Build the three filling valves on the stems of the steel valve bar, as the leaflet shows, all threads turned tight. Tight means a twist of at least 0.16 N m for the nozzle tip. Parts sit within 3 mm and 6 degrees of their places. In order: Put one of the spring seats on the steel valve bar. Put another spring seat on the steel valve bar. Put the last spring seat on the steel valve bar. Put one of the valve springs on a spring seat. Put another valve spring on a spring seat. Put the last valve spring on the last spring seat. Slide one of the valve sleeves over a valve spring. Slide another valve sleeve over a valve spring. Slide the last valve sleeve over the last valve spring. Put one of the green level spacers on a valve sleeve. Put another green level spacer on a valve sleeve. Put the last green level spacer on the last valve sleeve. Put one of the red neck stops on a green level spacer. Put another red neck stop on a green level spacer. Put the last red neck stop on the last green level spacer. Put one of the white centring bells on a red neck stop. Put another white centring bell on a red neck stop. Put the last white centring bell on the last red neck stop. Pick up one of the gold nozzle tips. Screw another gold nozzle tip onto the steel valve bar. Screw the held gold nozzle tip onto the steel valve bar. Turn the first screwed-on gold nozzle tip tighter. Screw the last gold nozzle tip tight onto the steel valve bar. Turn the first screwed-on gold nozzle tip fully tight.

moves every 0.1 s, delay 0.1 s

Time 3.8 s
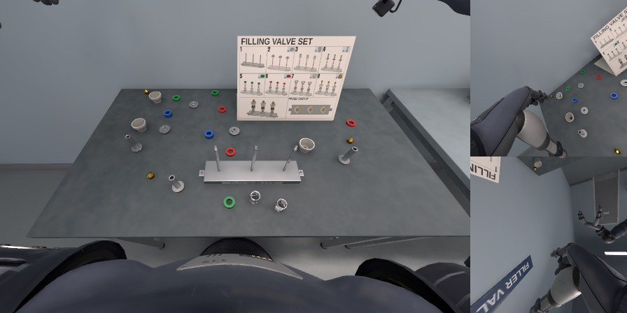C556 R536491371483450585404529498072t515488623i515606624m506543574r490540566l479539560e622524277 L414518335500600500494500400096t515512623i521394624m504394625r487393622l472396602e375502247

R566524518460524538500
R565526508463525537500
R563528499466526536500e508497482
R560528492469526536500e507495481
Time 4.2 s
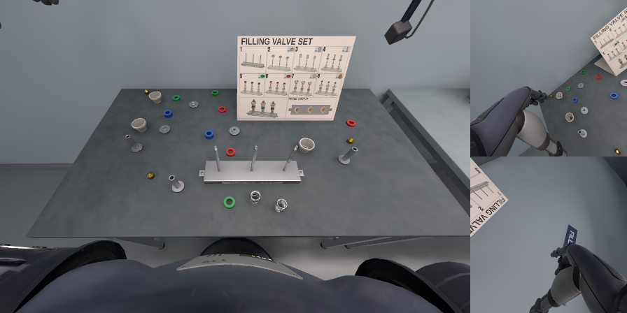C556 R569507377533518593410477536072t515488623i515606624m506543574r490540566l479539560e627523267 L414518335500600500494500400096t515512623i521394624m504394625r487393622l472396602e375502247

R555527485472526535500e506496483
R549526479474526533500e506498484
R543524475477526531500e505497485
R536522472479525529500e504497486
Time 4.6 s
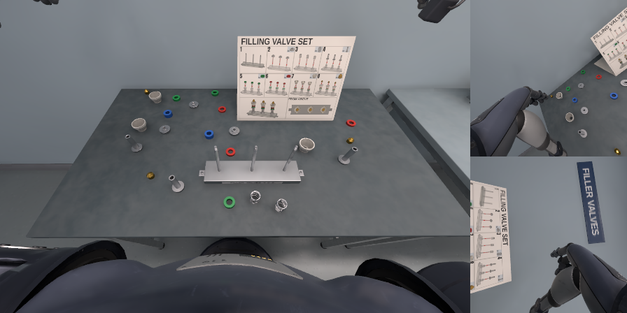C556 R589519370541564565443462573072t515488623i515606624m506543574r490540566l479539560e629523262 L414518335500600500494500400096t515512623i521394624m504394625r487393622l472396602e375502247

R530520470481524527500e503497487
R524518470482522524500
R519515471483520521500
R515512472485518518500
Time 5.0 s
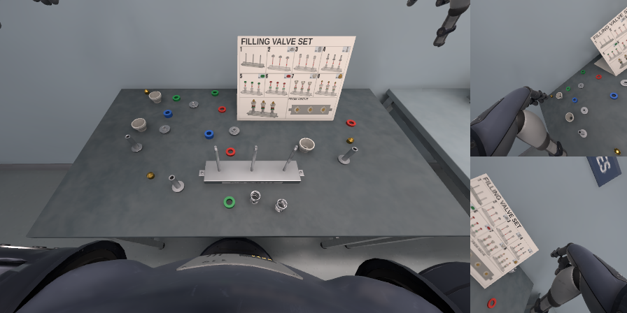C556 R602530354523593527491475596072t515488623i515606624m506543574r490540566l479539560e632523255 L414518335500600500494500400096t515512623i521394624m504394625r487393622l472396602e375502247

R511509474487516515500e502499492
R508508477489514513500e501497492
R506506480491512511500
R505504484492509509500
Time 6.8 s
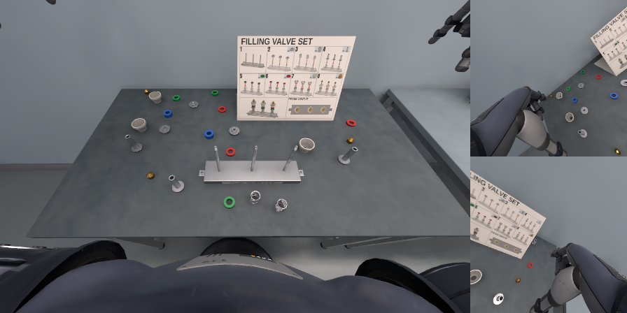C556 R606535338500600500522500597072t515488623i515606624m506543574r490540566l479539560e633524251 L414518335500600500494500400073t515512623i516395624m505453590r489457590l478453595e375502247

Lm500502493l500501478
Lm500500495r501500498l501500494
Lr501500498l501500498
Lm500500498r500500498l501500498
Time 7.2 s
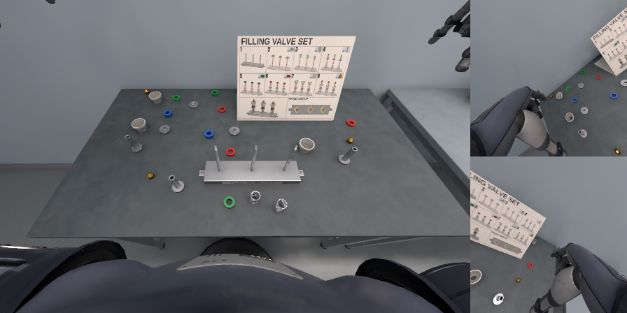C556 R606535338500600500522500597072t515488623i515606624m506543574r490540566l479539560e633524251 L414518335500600500494500400072t515512623i515395624m506456575r490460570l479462563e375502247

Lr500500498 B501500505
Lr500500498l500500498 B504500518
L499500500r500500498 B508500535
R498500502 B512501549
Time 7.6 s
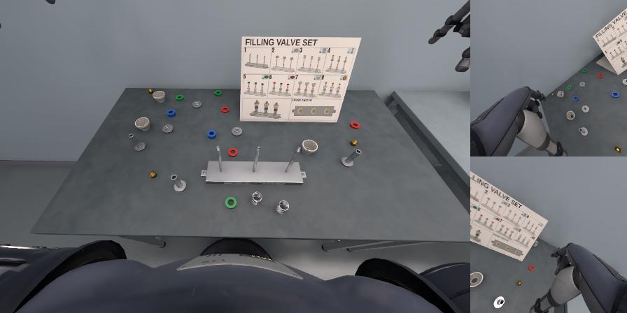C556 R606535338500600500522500597072t515488623i515606624m506543574r490540566l479539560e632524251 L414518335500600500494500400072t515512623i515395624m506456575r490460567l479461560e375502248

R497500503 L497501501 B515501559
B516501566
R499500501 B517501569
B517501568
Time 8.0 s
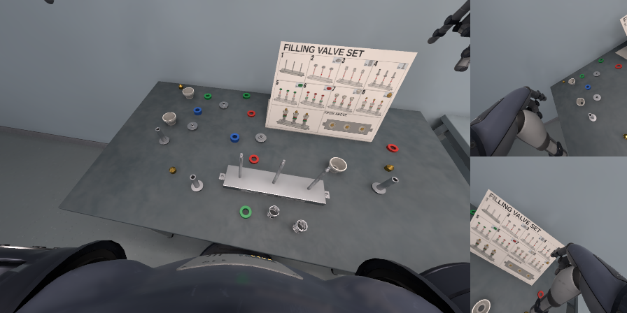C556 R605536339500600500522500597072t515488623i515606624m506543574r490540566l479539560e633523251 L413518335500600500494500400072t515512623i515395624m506456575r490460567l479462560e375502247

B515501562
B513501553
B510500540
R501499498 B506500525
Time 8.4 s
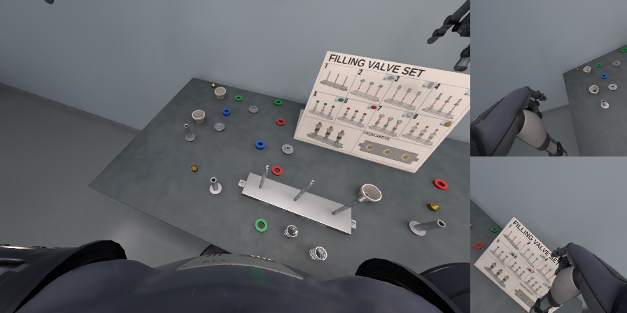C556 R605536339500600499522500597072t515488623i515606624m506543574r490540566l479539560e633523248 L413518335500600500494500400072t515512623i515395624m506456575r490460567l479462560e376502248

L502499499
R503500497 L503499499
hold
R501500499
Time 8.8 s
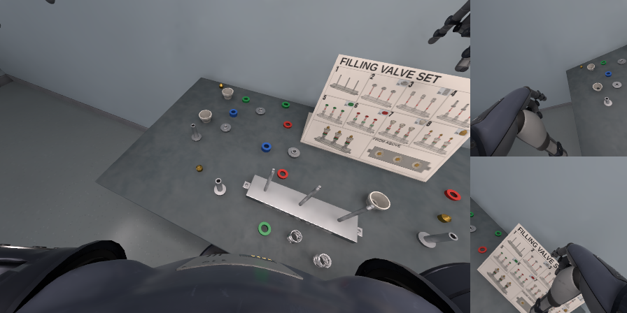C556 R606536338500600500522500597072t515488623i515606624m506543574r490540566l479539560e633524251 L414518335500600500494500400072t515512623i515395624m506456575r490460567l479462560e375502247

hold
hold
hold
hold
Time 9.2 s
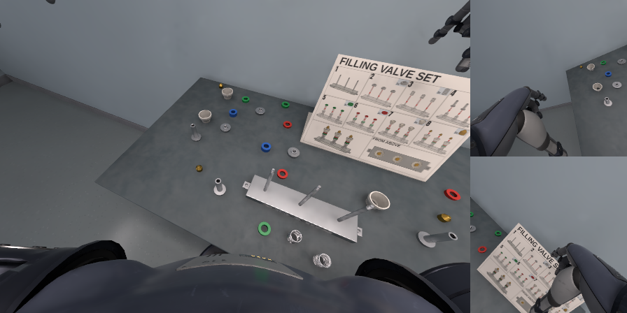C556 R606535338500600500522500597072t515488623i515606624m506543574r490540566l479539560e633524250 L414518335500600500494500400072t515512623i515395624m506456575r490460567l479462560e376502247

hold
hold
hold
hold
hold
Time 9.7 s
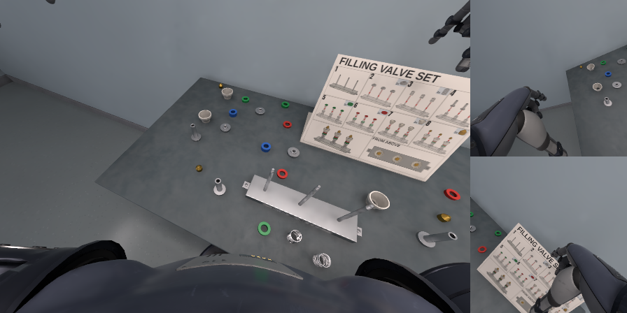C556 R606535338500600500522500597072t515488623i515606624m506543574r490540566l479539560e633524251 L414518335500600500494500400072t515512623i515395624m506456575r490460567l479462560e375502247

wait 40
L499500500
L497500499500499499500
L493501498501498498500
L488503498501497496500e494508493
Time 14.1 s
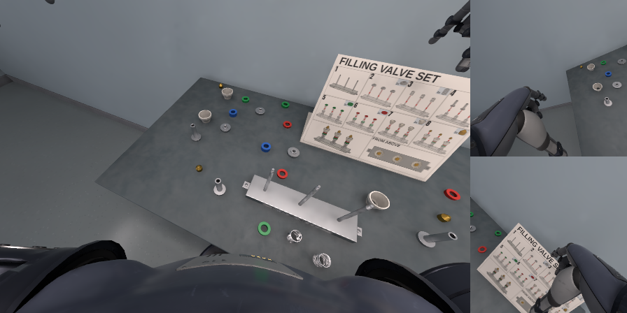C556 R606536338500600500522500597072t515488623i515606624m506543574r490540566l479539560e633524251 L413518335501600500495500400072t515512623i515395624m506456575r490460567l479462560e374503246

L484505497501495494500e493510490
L481506497501494493500e491514489
L479508496502494492500e490518489
L478510497502494490500e489521488
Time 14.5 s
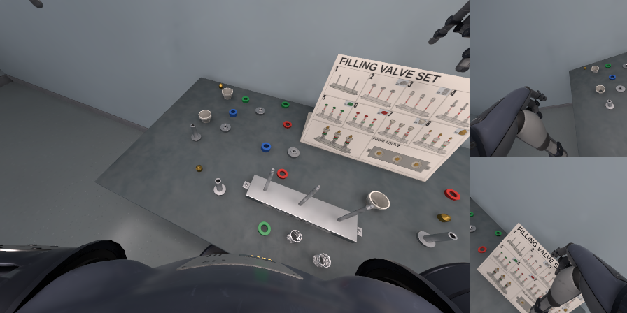C556 R606536338500600500522500597072t515488623i515606624m506543574r490540566l479539560e633524251 L407520334509600502502502400072t515512623i515395624m506456575r490460567l479462560e372507243

L479513498502494489500e488524490
L481517499501494488500e487529492
L484520501501494487500e488531495
L489522503501495486500e490531498
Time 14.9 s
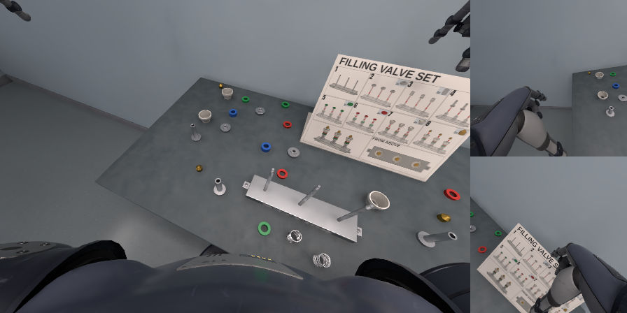C556 R606535338500600500522500597072t515488623i515606624m506543574r490540566l479539560e633524251 L399526333525597507512504401072t515512623i515395624m506456575r490460567l479462560e366518239

L495523506500497486500e491533504
L502525510500499486500e492535509
L508526513500501487500e494535514
L516525516499503489500e496533519
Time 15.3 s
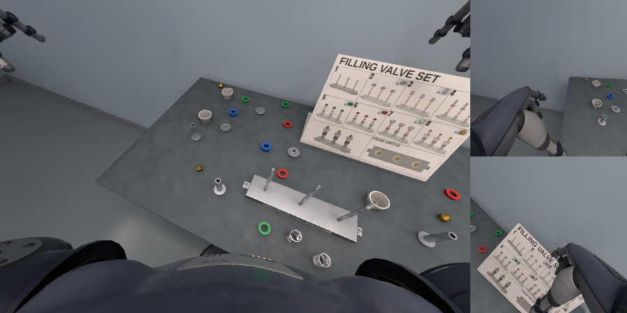C556 R606535338500600500522500597072t515488623i515606624m506543574r490540566l479539560e633524251 L397536336545589509517501401072t515512623i515395624m506456575r490460567l479462560e362533240

L524523518499504490500e498529525
L532520520499505492500e501528529
Re500498499 L538517520499507494500e504522533
L542514520499508497500e506515536
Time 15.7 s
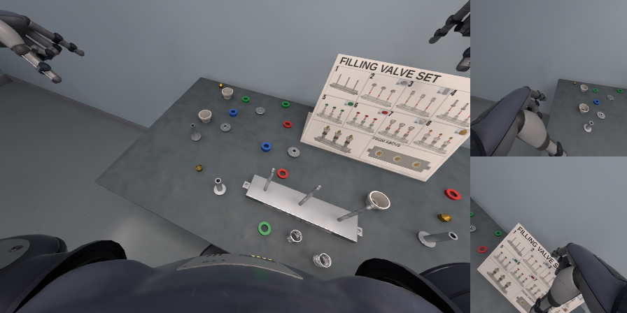C556 R606536338500600500522500597072t515488623i515606624m506543574r490540566l479539560e633524250 L409547345559580504510498401072t515512623i515395624m506456575r490460567l479462560e362549253

L548510519500510499500e509512540
L550508517500510501500e511505539
L547505514501509502500e512500535
L545501510502508504500e512494532
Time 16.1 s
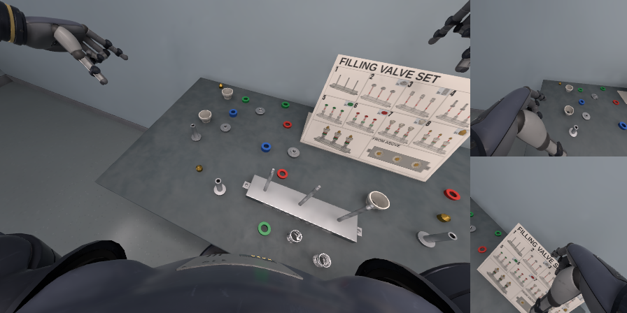C556 R606536338500600500522500597072t515488623i515606624m506543574r490540566l479539560e633524250 L427550351560580496497497400072t515512623i515395624m506456575r490460567l479462560e365552266

L542500507502508505500e512492528
L538499505502507505500e512490526
Re500499500 L534500504502506505500e512488522
L529500502502505506500e511488518
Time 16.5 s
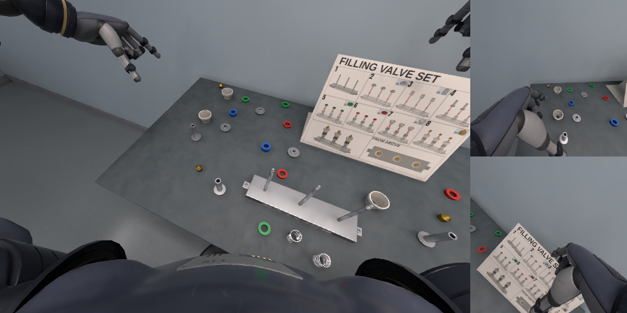C556 R606535338500600500522500597072t515488623i515606624m506543574r490540566l479539560e633523250 L445551355554584491485498401072t515512623i515395624m506456575r490460567l479462560e371549280

L524499501502504505500e510489515
L519498500502504504500e508489511
L514499500501503503500e505492507
L508499500501501502500
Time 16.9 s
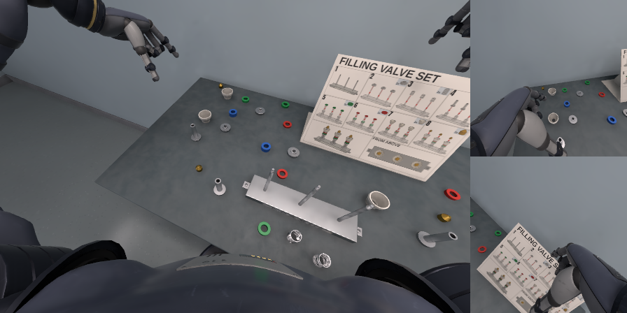C556 R606535338500600500522500597072t515488623i515606624m506543574r490540566l479539560e633523250 L456550356545588489478500403072t515512623i515395624m506456575r490460567l479462560e376542287

hold
hold
L500499500
hold
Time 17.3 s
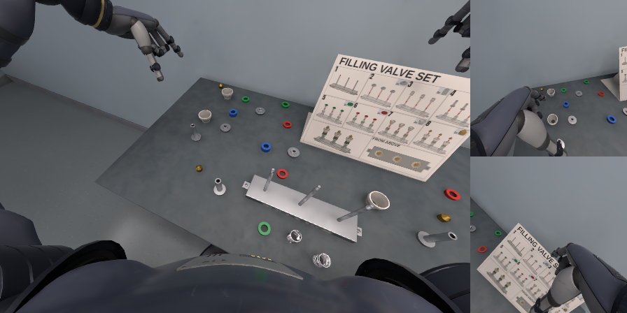C556 R606536338500600500522500597072t515488623i515606624m506543574r490540566l479539560e633523250 L458551356544589490477500403072t515512623i515395624m506456575r490460567l479462560e376542288

hold
L500500500
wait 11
R493510499501499502500t500505501i500496501 L504509502500504500500t500495502i500510502
R486521499501497504500t500512501i500489501 L508520504500508500500t500488502i500517502
R479533500501496505500t500512501i500488501 L513531506500512500500i500516501
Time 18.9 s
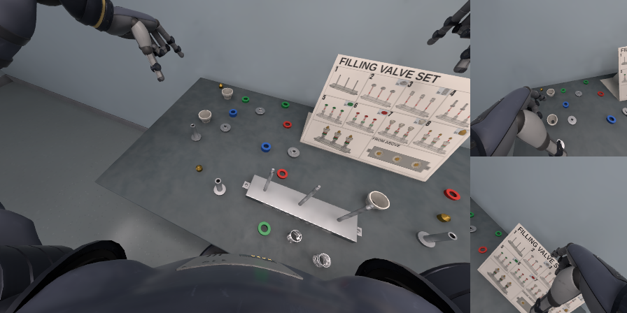C556 R604539338498600500521500598067t515491624i515602625m506543574r490540566l479539560e634526250 L459553356544589488474500404066t515509624i515401625m506456575r490460567l479462560e377544289

R474540500501495507500t500513500i500487500 L516538509500515500500t500488500i500511500
R471543499501494508500t500512500i500487500 L518542510500516500500t500491500i500504500
R471543499501494508500t500504500i500495500 L519542509500517500500t500491499i500505500
R471544499501494508500t500509500i500491500m500500498r500501498l500500498 L520542509500517500500t500501500i500502500r500499499e516518516
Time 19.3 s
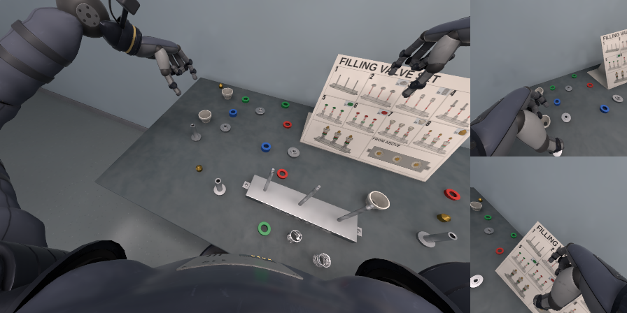C556 R593553338490599501514500599044t515506624i515587625m506543574r490540566l479539560e635531248 L465567359541589480456500410045t515496625i515415626m506456575r490460567l479462560e380550293

R471544499501495508500t500501500i500498500m501500500r500501500l501500500 L520541510500516500500t500497500i500508500m500500498r500499498l500499498e519516518
R472544499501495508500t500506500i500494500m500500499r500500499l500500499 L521541510501516500500t499500500i500500499m500500499r500500499l500499500
R472544500501494509500t500501500i500501500m500500501r500500501l500500501e501508501 L521541510501516500500t500494500i500504500l500500499
R472544500501494508500 L522540510500516500500t500499500i500497500m500500501r500500501l500500501
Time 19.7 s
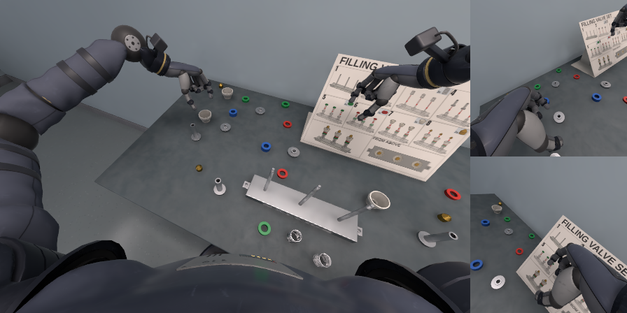C556 R580572338478598501506500600036t515511624i515581625m507543573r490541565l479539559e637537248 L474585363534589470434500425039t515492625i515420625m506456573r490460565l479461559e389557301

R472544499500495508500t500499500r500500501 L522540510500517500500i500501500
R472544499500495508500 L522539510500516500500t500499500i500498500
R473544500500494508500 L522536510501515500500
R473545500500494508500 L518529507501512500500
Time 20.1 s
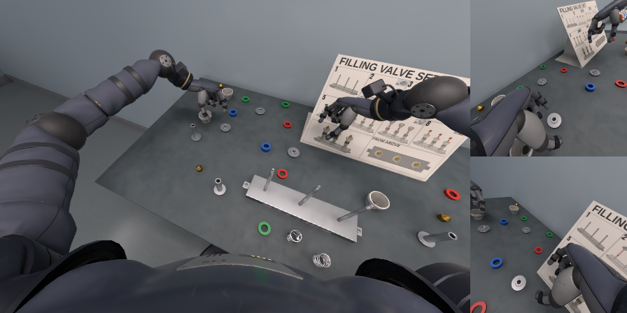C556 R566594337465594498496500600036t515512624i515582625m506543574r490540566l478539560e636540253 L484605368525589461416500446037t515490625i515419625m506456574r490460566l478461560e407568311

R474543500500495508500e495505521 L512520505500509500500
R479534500500496506500e495504519 L506510503
R485524500500497504500e496505514 L501502501501501500500
R492513500e497503509 L499499499
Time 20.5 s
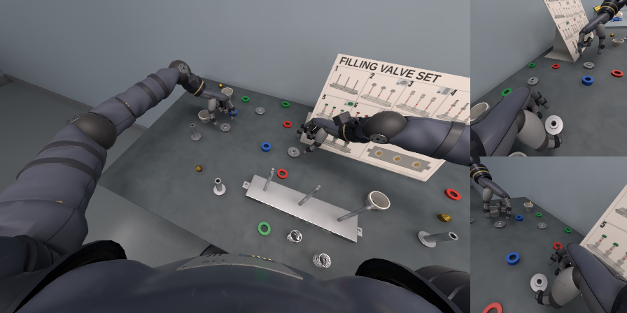C556 R556609337457590495489500599036t515511624i515582625m506543574r490540566l478539560e634542260 L488612369520589459411500455037t515489625i515418625m506456574r490460566l478461560e414571314

hold
hold
hold
hold
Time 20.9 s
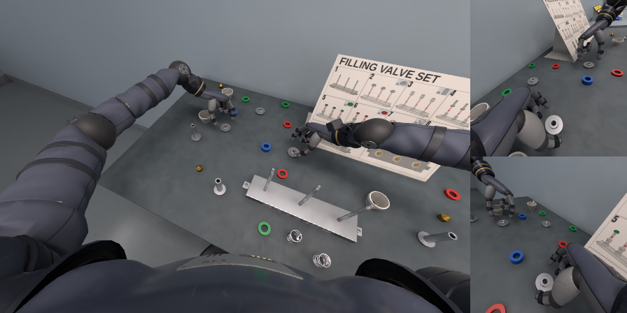C556 R554613337455589495488500599036t515511624i515582625m506543574r490540566l478539560e633543263 L488612369520589460411500455037t515489625i515418625m506456574r490460566l478461560e414571314

hold
L500500500
R500499500
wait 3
R500500500 L500501500
L500503499
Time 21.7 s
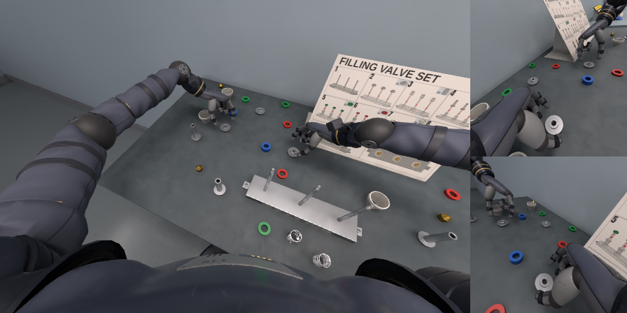C556 R554612337455589495488500599036t515511624i515582625m506543574r490540566l478539560e633543263 L488613369521589460411500455037t515489625i515418625m506456574r490460566l478461560e414571314

L500505499
L500505499
L500505499
L500505499
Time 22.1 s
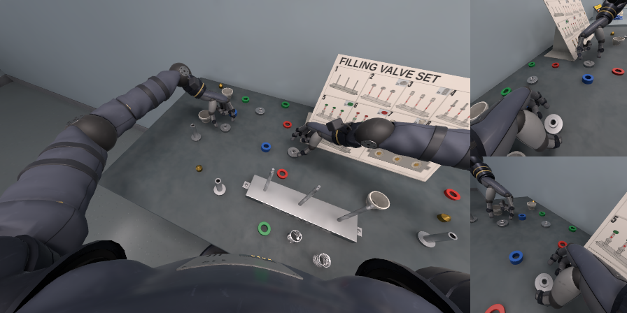C556 R554612337455589495488500599036t515511624i515582625m506543574r490540566l478539560e633543263 L488614369521589460411500455037t515489625i515418625m506456574r490460566l478461560e414572313

L500506500
L500506500
L500505500
L500505500
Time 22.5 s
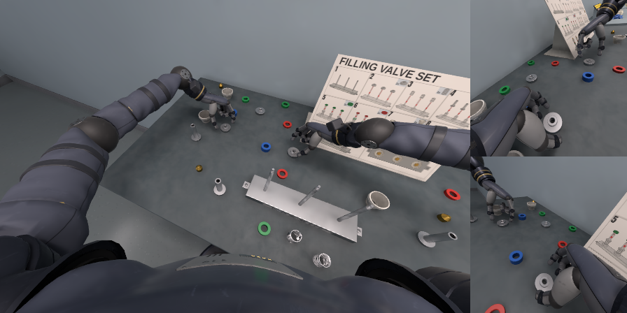C556 R554612337455589495488500599036t515511624i515582625m506543574r490540566l478539560e633543263 L488617369521589460411500455037t515489625i515418625m506456574r490460566l478461560e414573313

L500505500
L500505499
L500505499
L499505500
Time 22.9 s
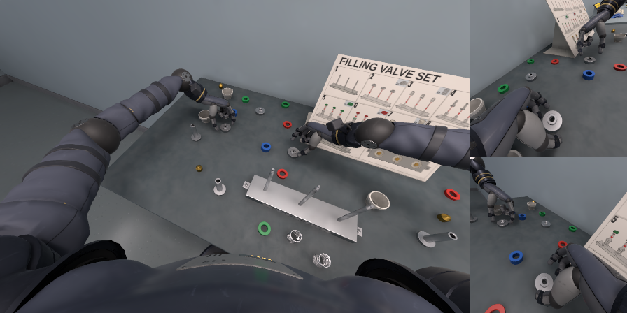C556 R554612337455589495488500599036t515511624i515582625m506543574r490540566l478539560e633543263 L489619369520589460411500455037t515489625i515418625m506456574r490460566l478461560e415574313

L500505500
L500505500
L500500500
Lt499499500
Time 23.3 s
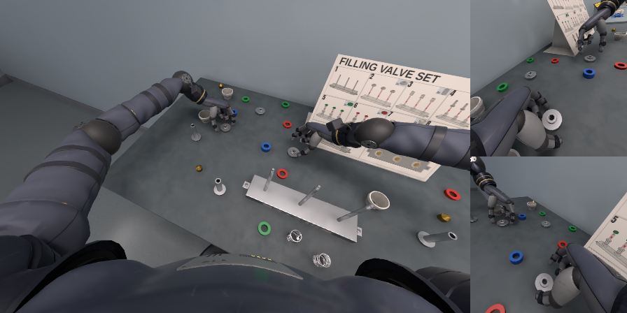C556 R554612337455589495488500599036t515511624i515582625m506543574r490540566l478539560e633543263 L488620369521589460411500455037t516490625i515418625m506456574r490460566l478461560e415575313

hold
hold
hold
hold
hold
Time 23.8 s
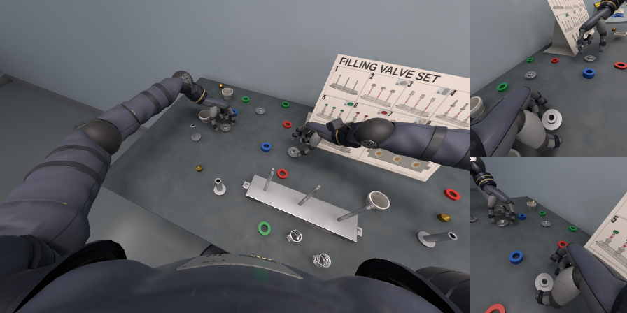C556 R554612337455589495488500599036t515511624i515582625m506543574r490540566l478539560e633543263 L488620369520589460411500455037t515489625i515418625m506456574r490460566l478461560e415575313

L500499499499500500500t500496500i500504500
Lt500489500i500512500
Lt500489500i500511500
Lt500498500i500503500
Lt500496499i501505499m500500498r500500498l501500498
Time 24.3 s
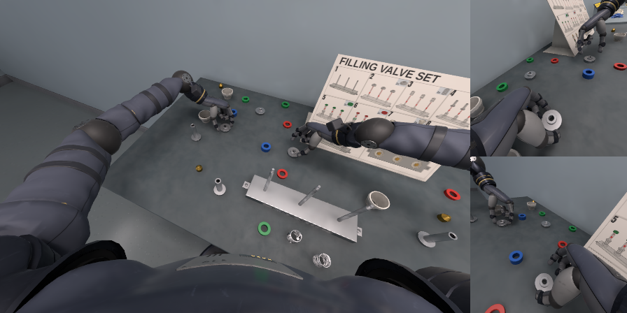C556 R554612337455589495488500599036t515511624i515582625m506543574r490540566l478539560e633543263 L488620369520589459411500455025t515481625i515426626m506457574r490460566l478461560e415574313

Lt500491498i501510498m500500497r500500497
L500498500t501489498i501511498m500500497r500500497l501500497
L502488496t501486497i501513497m500500497r500500497
L505477491500501500500t501487498m500500497r500500497l501500497
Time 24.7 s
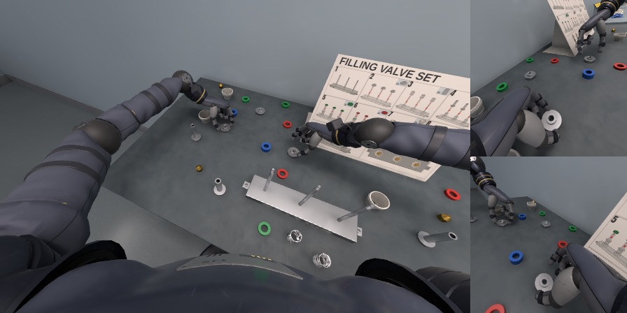C556 R554613337455589495488500599036t515511624i515582625m506543574r490540566l478539560e633543262 L489618368520589459411500455023t515480624i515427625m506456571r490460563l479461557e414574313

L510469479501502500500i501514498m500500497r500500497
L515465469500503500500m500500497r500500497l500500498
L517463465500503500500m500500497r500500497l500500498
L518463464500503500500e488486498
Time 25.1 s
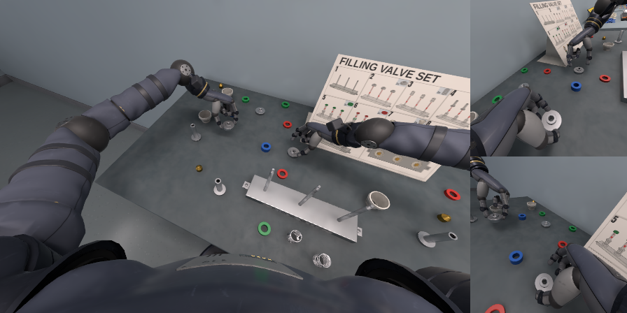C556 R554612337455589495488500599036t515511624i515582625m506543574r490540566l478539560e633543263 L494606359519589459409500458023t515480624i514428626m506456567r490460560l479461554e410571312

L518464464499503500500i502513497m500500497r500499498l500499498e491483500
L518465463499503500500
L519468461499503499500
L519471460500503499500m500499499r499499499l500499499
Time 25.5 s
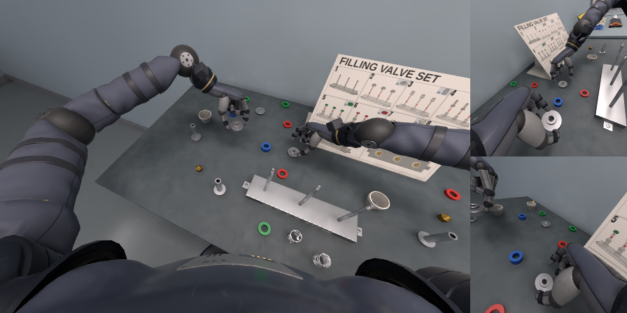C556 R554612337455589495488500599036t515511624i515582625m506543574r490540566l478539560e633543262 L501591342517589458408500462023t515481624i515428626m506456564r491459558l479460552e406564312

L520475458500503500500
L521478456499503500500
L523483454499503500500r500499499l500499499e506489505
L523487454500503500500
